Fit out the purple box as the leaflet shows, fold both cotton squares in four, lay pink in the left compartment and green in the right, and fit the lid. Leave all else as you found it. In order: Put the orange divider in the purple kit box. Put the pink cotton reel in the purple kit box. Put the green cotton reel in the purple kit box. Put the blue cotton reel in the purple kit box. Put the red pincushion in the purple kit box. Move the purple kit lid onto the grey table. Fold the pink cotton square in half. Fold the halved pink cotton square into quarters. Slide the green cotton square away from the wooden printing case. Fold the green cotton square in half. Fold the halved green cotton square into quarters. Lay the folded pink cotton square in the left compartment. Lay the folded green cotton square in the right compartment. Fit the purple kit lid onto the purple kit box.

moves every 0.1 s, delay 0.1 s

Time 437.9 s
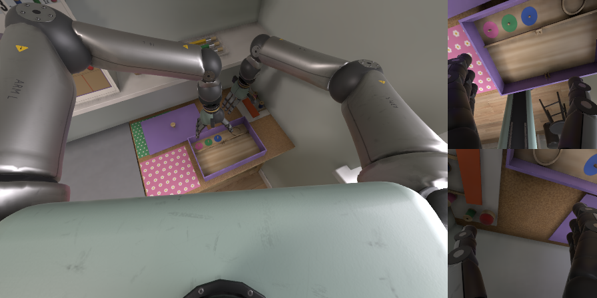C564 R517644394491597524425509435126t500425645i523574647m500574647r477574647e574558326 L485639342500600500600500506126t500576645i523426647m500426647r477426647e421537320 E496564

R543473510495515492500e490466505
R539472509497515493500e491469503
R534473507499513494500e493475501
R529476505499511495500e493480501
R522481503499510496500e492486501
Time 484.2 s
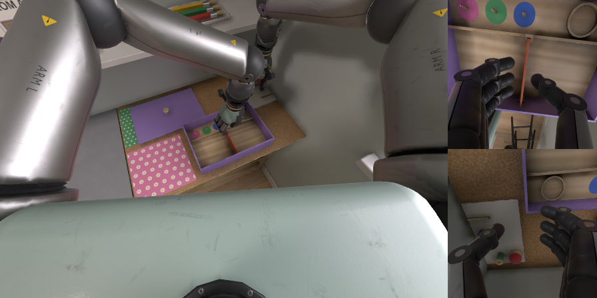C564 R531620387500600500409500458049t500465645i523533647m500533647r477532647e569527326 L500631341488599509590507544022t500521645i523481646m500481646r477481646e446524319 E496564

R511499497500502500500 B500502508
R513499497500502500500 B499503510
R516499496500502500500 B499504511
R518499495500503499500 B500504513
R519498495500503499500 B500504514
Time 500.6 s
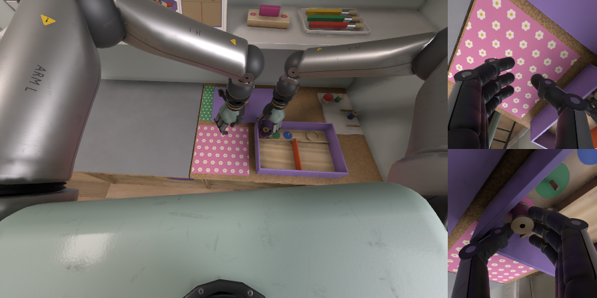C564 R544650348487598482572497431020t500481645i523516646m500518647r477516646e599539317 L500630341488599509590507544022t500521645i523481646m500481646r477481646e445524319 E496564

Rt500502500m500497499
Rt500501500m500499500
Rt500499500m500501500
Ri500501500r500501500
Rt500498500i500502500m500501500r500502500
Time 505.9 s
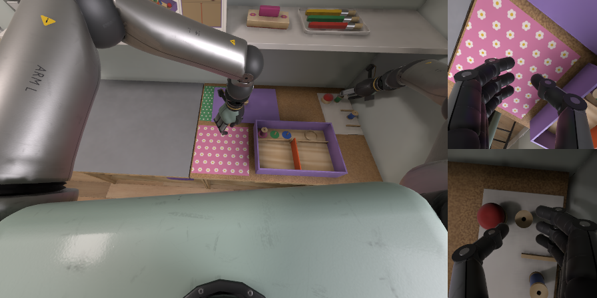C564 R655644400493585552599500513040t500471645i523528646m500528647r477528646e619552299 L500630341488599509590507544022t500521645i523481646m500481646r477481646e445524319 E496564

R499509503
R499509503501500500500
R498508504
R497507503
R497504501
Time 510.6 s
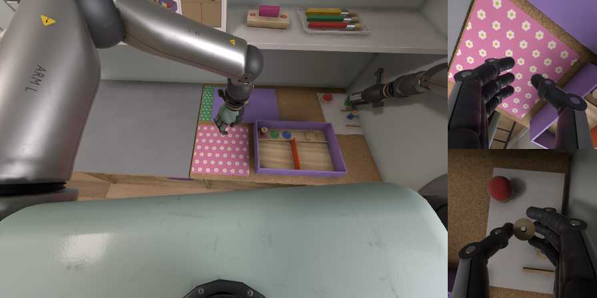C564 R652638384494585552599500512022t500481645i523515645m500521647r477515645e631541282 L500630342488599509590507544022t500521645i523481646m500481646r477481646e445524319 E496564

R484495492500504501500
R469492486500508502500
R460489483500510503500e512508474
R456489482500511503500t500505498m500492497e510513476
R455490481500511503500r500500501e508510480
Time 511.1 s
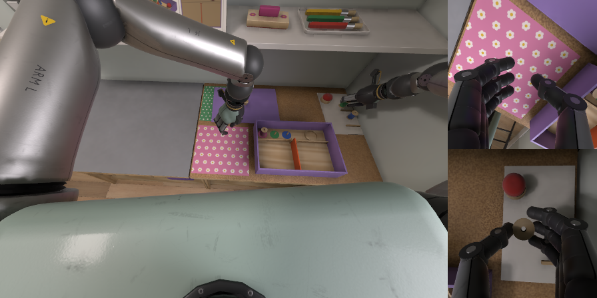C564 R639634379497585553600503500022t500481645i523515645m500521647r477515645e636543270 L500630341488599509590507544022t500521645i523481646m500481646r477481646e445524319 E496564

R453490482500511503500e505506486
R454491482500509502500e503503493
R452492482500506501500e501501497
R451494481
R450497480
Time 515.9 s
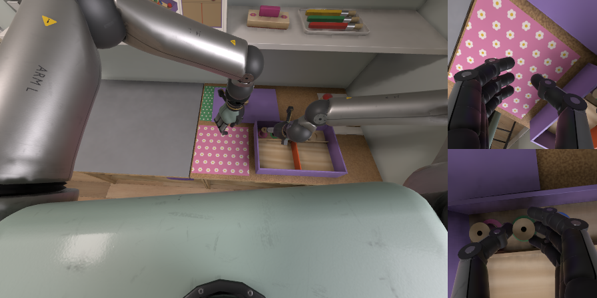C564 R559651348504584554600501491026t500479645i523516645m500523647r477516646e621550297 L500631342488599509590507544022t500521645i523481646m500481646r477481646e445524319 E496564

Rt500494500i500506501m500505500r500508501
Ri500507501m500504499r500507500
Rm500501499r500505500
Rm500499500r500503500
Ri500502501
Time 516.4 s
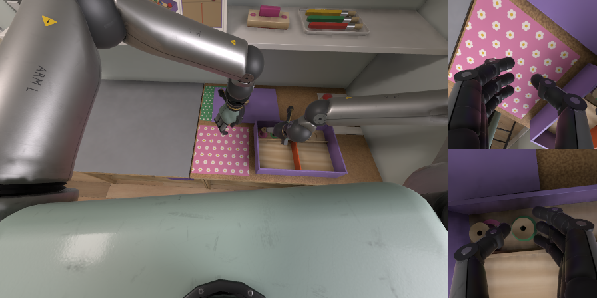C564 R559651348504584554600501491035t500474645i523523646m500526647r477524646e621550297 L500631342488599509590507544022t500521645i523481646m500481646r477481646e445524319 E496564

Rm500499500
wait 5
R499496499
R499485499
R500472499
R505463499499502500500
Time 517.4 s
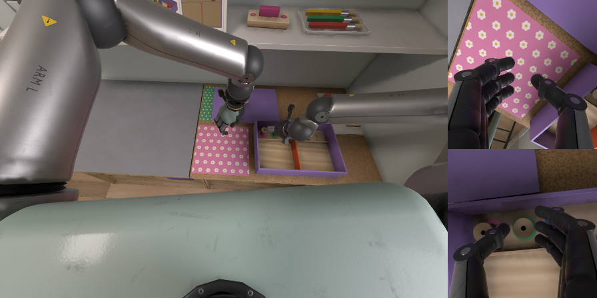C564 R559645348504584554600501492034t500473645i523525647m500525647r477525646e622548296 L500631341488599509590507544022t500521645i523481646m500481646r477481646e445524319 E496564

R514463500499504499500
R529475502500508499500
R542490504500511500500
R549497505499513500500
R549499504499514500500
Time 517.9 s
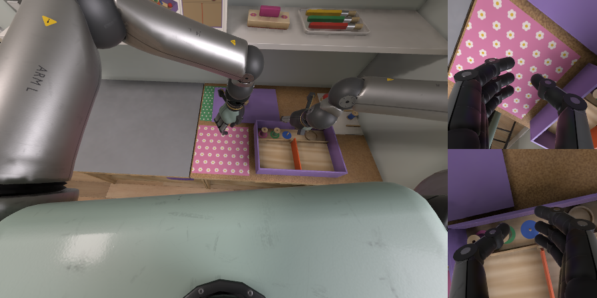C564 R577634350512585551597501476034t500473645i523525647m500525647r477525646e630544284 L500630342488599509590507544022t500521645i523481646m500481646r477481646e445524319 E496564

R549499504500514500500e512500475
R548499504500513500500
R549498505500513500500
R549499504499513500500
R550499504499513500500
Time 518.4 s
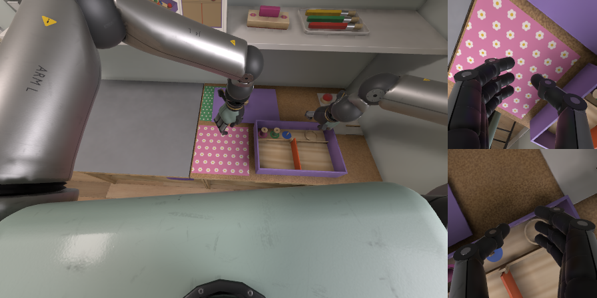C564 R601634352523585547589501454034t500473645i523525647m500525647r477525646e635545273 L500631342488599509590507544022t500521645i523481646m500481646r477481646e445524319 E496564

R549499504500513499500
R549498504500514499500
R548498504500513500500
R548498505500513500500
R549499505500514500500
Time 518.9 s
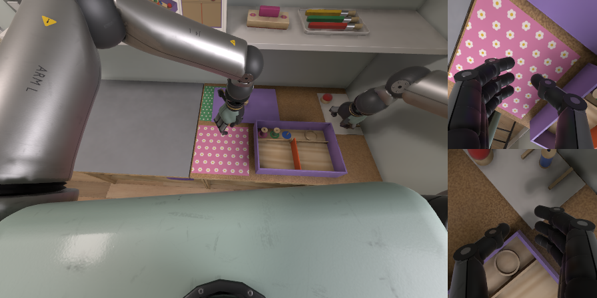C564 R632635355534586538574500432034t500473645i523525647m500525647r477525646e637546265 L500631342488599509590507544022t500521645i523481646m500481646r477481646e445524319 E496564

R549499507500514500500
R546501511500514499500e495496519
R537507522500514499500e488494536
R526512532501514498500
R515514533501512498500
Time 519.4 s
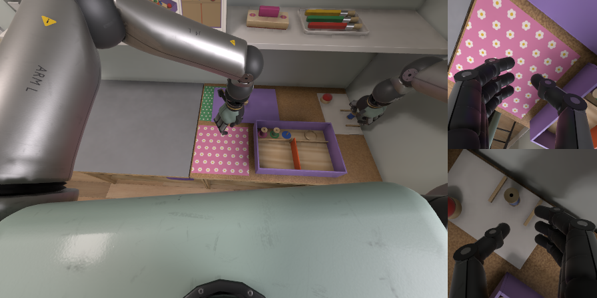C564 R654638365544586527553500415034t500473645i523525647m500525647r477525646e632545279 L500630342488599509590507544022t500521645i523481646m500481646r477481646e445524319 E496564

R507512527502509498500
R502506515
hold
hold
R499498499500500500500
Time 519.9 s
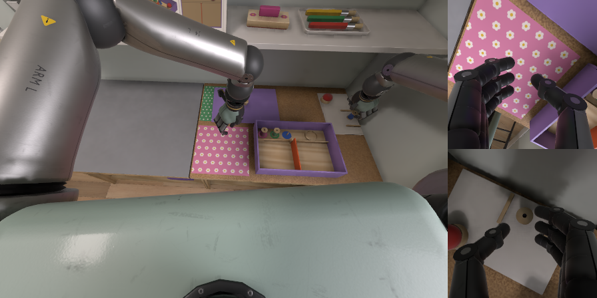C564 R657642372547585525546500411034t500473645i523525647m500525647r477525646e627546288 L500630341488599509590507544022t500521645i523481646m500481646r477481646e445524319 E496564

hold
hold
R502505499t500499500i500501500m500501500r500502500
R505510499t500495500i500505500m500505500r500505500
R506513500t500494500i500506500m500506500r500506500
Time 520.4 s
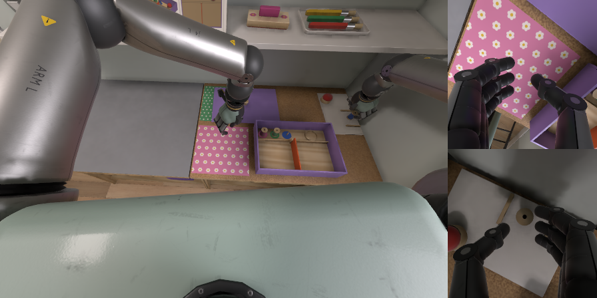C564 R658644373547585524546500411036t500472645i523526647m500526647r477527646e627547289 L500631341488599509590507544022t500521645i523481646m500481646r477481646e445524319 E496564

R506513501
R507512501
R506511502
R503505501
hold
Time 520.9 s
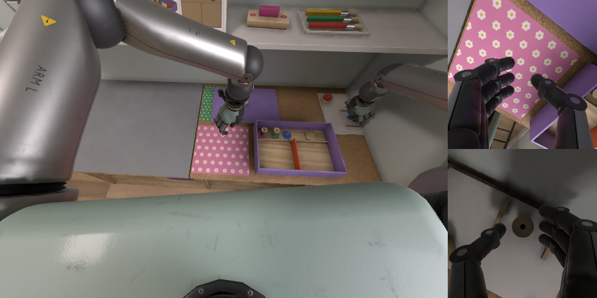C564 R662651374547585524546500411046t500467645i523531647m500531647r477531647e625550292 L500631341488599509590507544022t500521645i523481646m500481646r477481646e445524319 E496564

hold
hold
R499499499
Rt500504500i500496500m500496500r500497500
Rt500508500i500492500m500493500r500493500
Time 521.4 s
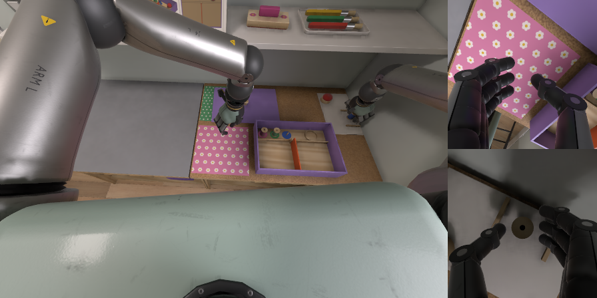C564 R662651374547585524546500411045t500468645i523530647m500531647r477531647e625550292 L500631341488599509590507544022t500521645i523481646m500481646r477481646e445524319 E496564

Rt500511500i500489500m500490500r500490500
Rt500511500i500493500m500489500r500489500
Rt500506500i500494500m500495500r500495500
Rt500505500i500495500m500495500r500495500
Rt500505498i500497499m500497499r500499499
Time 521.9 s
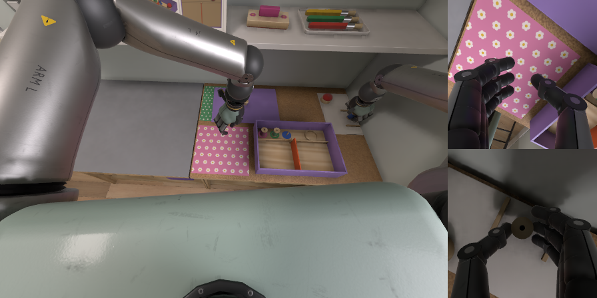C564 R662651374547585524546500411025t500478645i523520647m500521647r477520647e625550292 L500631341488599509590507544022t500521645i523481646m500481646r477481646e445524319 E496564

Rt500511496i500495498m500494498r500496499
Rt500513494i500495497m500493497r500496498
Rt500510496i500497499m500492497
Ri500497499m500488496r500497499
Rm500486496
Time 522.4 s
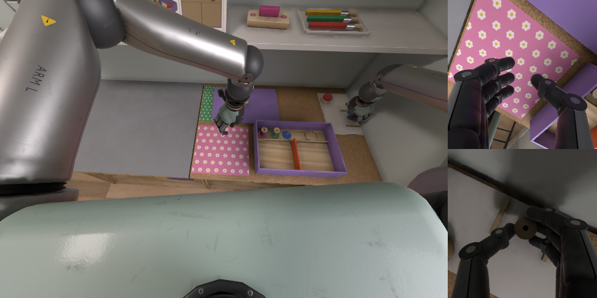C564 R662651374547585524546500411022t500483643i523514645m500523647r477515645e625550292 L500631341488599509590507544022t500521645i523481646m500481646r477481646e445524319 E496564

Rt500508498i500498500r500498500
hold
hold
hold
R495492494t500506498m500490497
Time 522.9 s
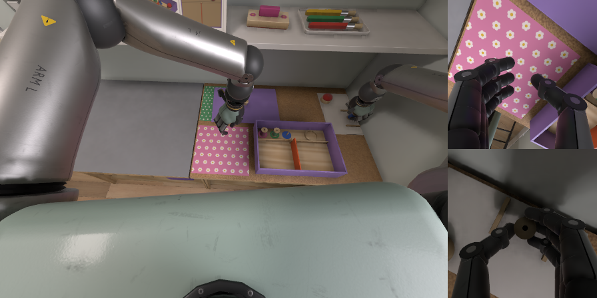C564 R662651374547585524546500411022t500483644i523512645m500522647r477513645e625550292 L500631341488599509590507544022t500521645i523481646m500481646r477481646e445524319 E496564

R489483487t500505499i500501501m500490498r500501501
R483475477500497500500t500504499m500491498
R479471469500491499500t500504499i500502501r500502501
R478470463500485499500t500503499m500492498
R476471460499481500500t500502499i500502500r500502500
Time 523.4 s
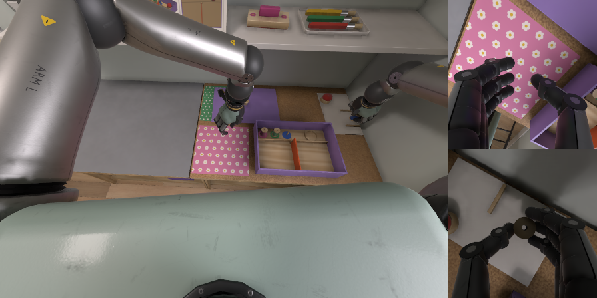C564 R653639361544584531557500418023t500482645i523513646m500522647r477515646e635546273 L500631341488599509590507544022t500521645i523481646m500481646r477481646e445524319 E496564

R470475466499480500500i500502500m500493498
R460482476500481500500t500501499r500502500
R451489485500482500500t500503499m500492497r500501500
R447495491499483499500t500505499i500499500m500491498r500499500
R446497495499484499500t500508498i500498500m500491498r500498500
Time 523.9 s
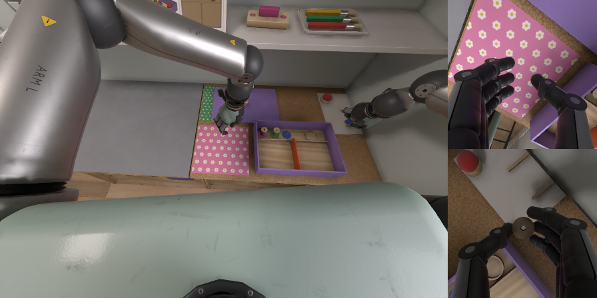C564 R630630350532584544582499442023t500480645i523515646m500521647r477516646e639548256 L500631342488599509590507544022t500521645i523481646m500481646r477481646e445524319 E496564

R446497496499485500500t500509497i500497499r500497499
R446497495499484500500m500490497
R446497494500484500500t500506498i500499500m500491497r500499500
R446497495500485500500t500504499i500501501m500492498r500501501
R446497495500485500500e494493524
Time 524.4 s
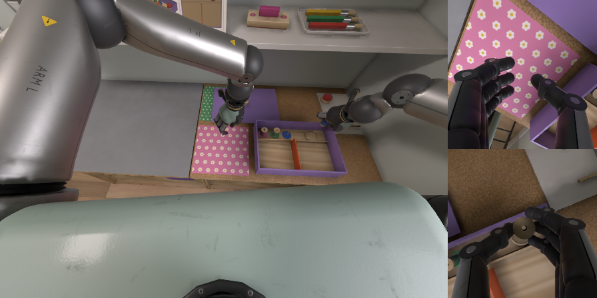C564 R601629348519584550595498468022t500481645i523513646m500521647r477514645e638547262 L500631342488599509590507544022t500521645i523481646m500481646r477481646e445524319 E496564

R447497496500484500500t500503499
R447496496500484500500t500503499i500501500m500493498r500501500
R454505495499487500500t500502499i500502500m500494498r500502500
R468517497499491500500
R482526498500494501500
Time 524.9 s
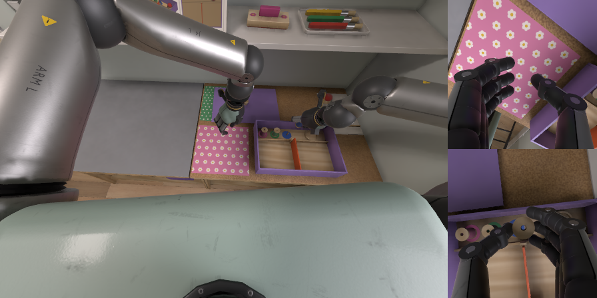C564 R576632347506585553600497493023t500480645i523515646m500521647r477516646e634544277 L500630342488599509590507544022t500521645i523481646m500481646r477481646e445524319 E496564

R493528499t500505499i500499500m500493498r500499500
R499521499t500507498m500492498
R500509498500500500500t500508498r500498500
Rt500507498
Rt500505499m500493498
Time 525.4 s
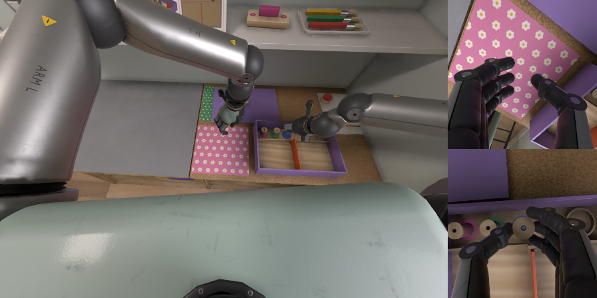C564 R574641347504585553600498495022t500481645i523514646m500521647r477515646e633547278 L500630342488599509590507544022t500521645i523481646m500481646r477481646e445524319 E496564

Rt500503499r500501500
R498501500502500500500t500502499i500501500m500494498r500502500
R498506501505500499500i500502500e499502501
R498508500505500499500t500502499
R499507499t500504499i500501500m500494498
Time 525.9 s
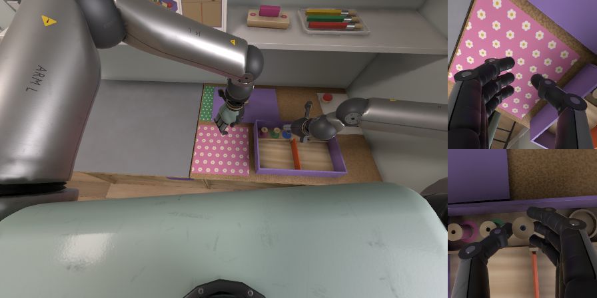C564 R574643347505582556600497495023t500480645i523515646m500521647r477516646e633548278 L500630342488599509590507544022t500521645i523481646m500481646r477481646e445524319 E496564

R499507499501500500500t500506498i500499500m500493498r500499500
R499509499501500500500t500508498i500498500m500492498r500498500
R499511499
R499513499t500507498
R499511498t500505499m500493499
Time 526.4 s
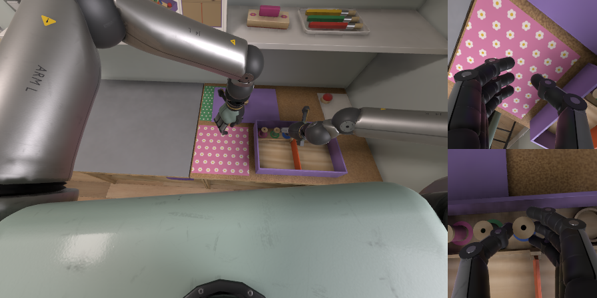C564 R574649347505581558600497495022t500481645i523514646m500521647r477515646e632550279 L500630342488599509590507544022t500521645i523481646m500481646r477481646e445524319 E496564

Rt500503499i500501500r500501500
Rt500502499m500494498r500502500
Ri500502500
Rt500502499m500495498
R499499500t500501500m500498500
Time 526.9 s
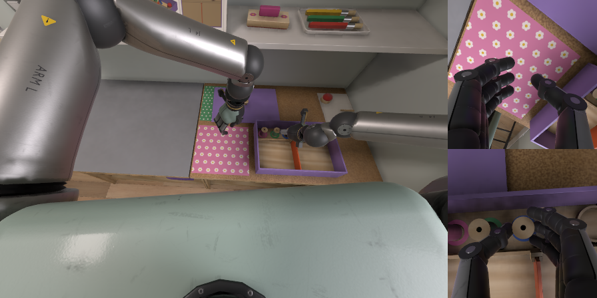C564 R574651347505581558600497495023t500480645i523515646m500521647r477516646e632551279 L500630342488599509590507544022t500521645i523481646m500481646r477481646e445524319 E496564

Ri500499500m500500501r500499500
Rt500500499i500499500m500501500r500499500
Rt500499500i500501500m500501500r500501500
hold
Rt500498500i500502500m500501500r500502500
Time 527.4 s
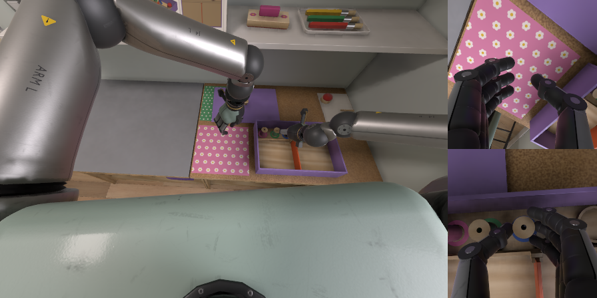C564 R574651347505581558600497495026t500479645i523515646m500523648r477516646e632551279 L500630342488599509590507544022t500521645i523481646m500481646r477481646e445524319 E496564

Rt500495500i500505500m500504500r500505500
Rt500494500i500508500m500505499r500507500
Rm500502499
Rm500500499
Rr500502501
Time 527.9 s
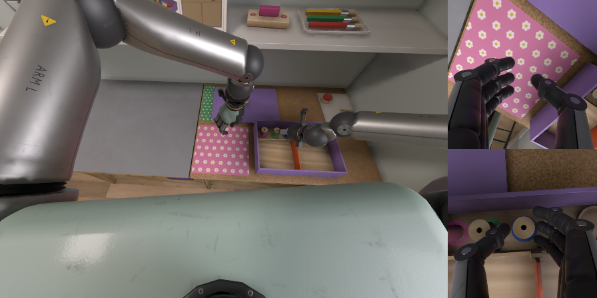C564 R574651347505581558600497495035t500473645i523524646m500526647r477524646e632551279 L500630342488599509590507544022t500521645i523481646m500481646r477481646e445524319 E496564

Ri500501501m500499500
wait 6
R499491499
R499478499
R502468500
R507463502
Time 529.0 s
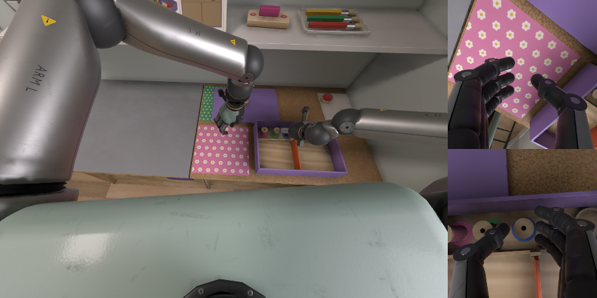C564 R574645347505581558600498495035t500473645i523525647m500525647r477525647e634549276 L500630342488599509590507544022t500521645i523481646m500481646r477481646e445524319 E496564

R516469507
R530482515499500500500
R540493521
R543497523499500500500
R543498522499500500500
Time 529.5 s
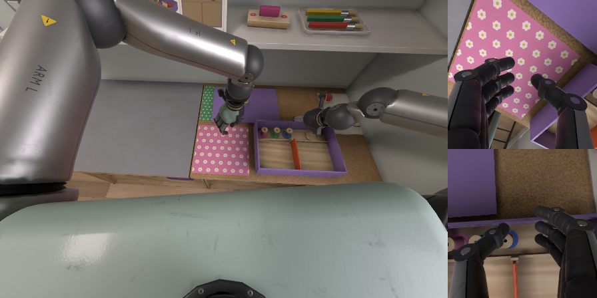C564 R589634355505582557600498495035t500473645i523525647m500525647r477525647e637547265 L500630342488599509590507544022t500521645i523481646m500481646r477481646e445524319 E496564

R542498522499500501500
R543497522
R543497522499501500500
R543498522499501500500
R542498522
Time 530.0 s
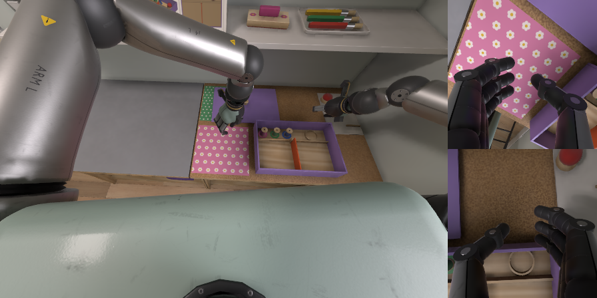C564 R612634368504583555600499495035t500473645i523525647m500525647r477525647e638547263 L500630342488599509590507544022t500521645i523481646m500481646r477481646e445524319 E496564

R540499524500500500500
R538501528499500500500e494496525
R531506533e489496536
R523510538500500500500e484498542
R515512537500500500500
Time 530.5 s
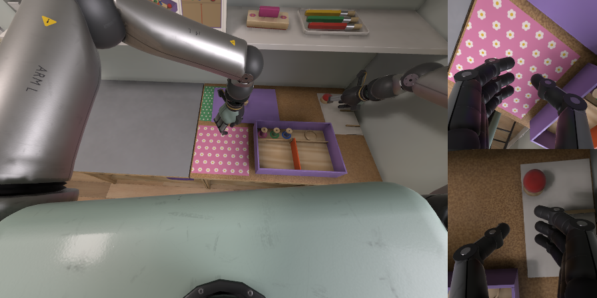C564 R633637384503584554600500495035t500473645i523525647m500525647r477525647e633546278 L500631342488599509590507544022t500521645i523481646m500481646r477481646e445524319 E496564

R510510531
R505507520500501500500
hold
R499498500
hold
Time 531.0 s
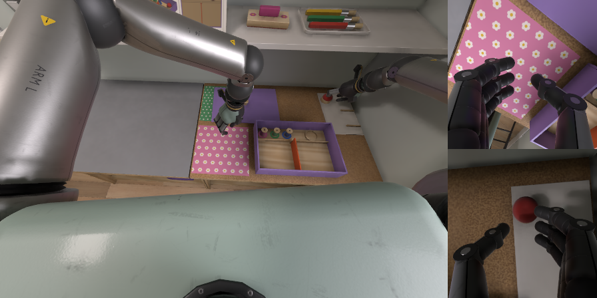C564 R637641395503585553600500495035t500473645i523525647m500525647r477525647e627548288 L500630341488599509590507544022t500521645i523481646m500481646r477481646e445524319 E496564

hold
R499502501t500498500i500503500m500503500r500503500
R501504503t500494500i500507500m500506500r500507500
R502504504t500491500i500510500m500509500r500510500
R501504504t500489500i500511500m500511500r500511500
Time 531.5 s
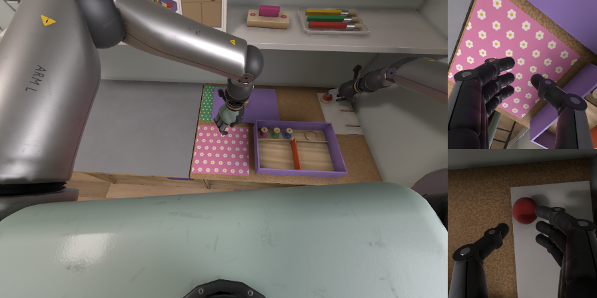C564 R638642397503584553600500495041t500470645i523529647m500529647r477529647e626549290 L500630341488599509590507544022t500521645i523481646m500481646r477481646e445524319 E496564

R501504503t500488500i500511500m500511500r500511500
R501504503t500490500i500509500m500509500r500509500
R501505503
R500505503
R499505503
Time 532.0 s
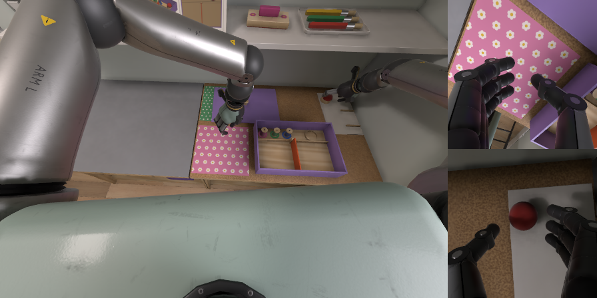C564 R639646399503585553600500495067t500457645i523542647m500542647r477542647e624551293 L500630341488599509590507544022t500521645i523481646m500481646r477481646e445524319 E496564

R499505503
R500505503
R500504504m500501500
R499505503
R499505502
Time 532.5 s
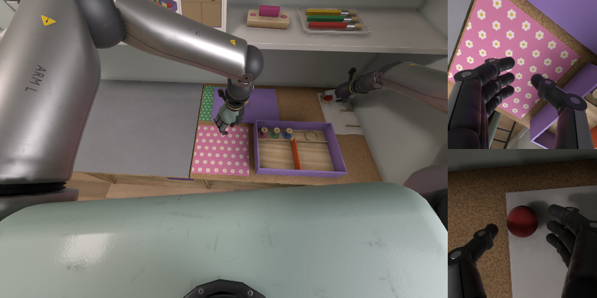C564 R639649402503585553600500495068t500456645i523542647m500542647r477542647e621553297 L500630341488599509590507544022t500521645i523481646m500481646r477481646e445524319 E496564

R499504503
R499504503
hold
hold
hold
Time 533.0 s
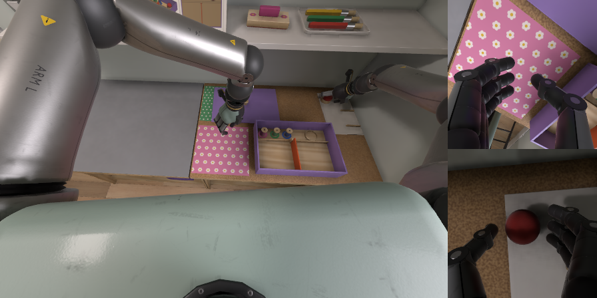C564 R639652403503585553600500495069t500456645i523542647m500543647r477542647e619555299 L500630341488599509590507544022t500521645i523481646m500481646r477481646e445524319 E496564

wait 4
R499498498
hold
hold
hold
R499499501t500503500i500497500m500497500r500497500
R499500502t500506500i500493500m500493500r500493500
